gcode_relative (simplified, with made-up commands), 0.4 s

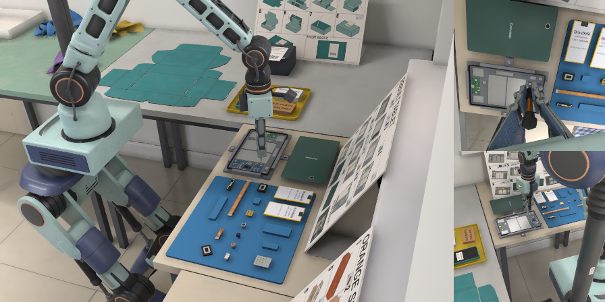R 491 122 848, 0 1 -100, 40 -92 -1, 11. Base. Camera 889 -959 1642, -35 75 -57, 93 37 -8

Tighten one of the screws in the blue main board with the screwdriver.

G91 G1 X0.3 Y1.1 Z-0.1 A0.0 B0.1 C12.6 S6.2
